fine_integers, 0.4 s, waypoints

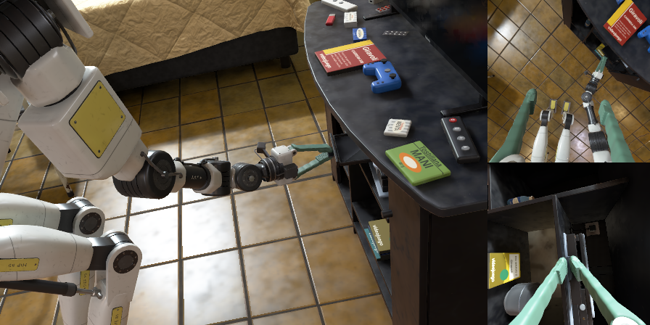R 746 -285 378, 96 -24 -14, 14 -3 99, 5. L 589 -28 901, 6 0 -100, 0 -100 0, 124. Camera -103 -1195 1254, 44 69 -57, 76 -63 -18
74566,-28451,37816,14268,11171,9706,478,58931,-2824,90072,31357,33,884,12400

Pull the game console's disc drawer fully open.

71199,-25707,37721,14269,11230,9703,36,58945,-2833,90064,31362,35,892,12400
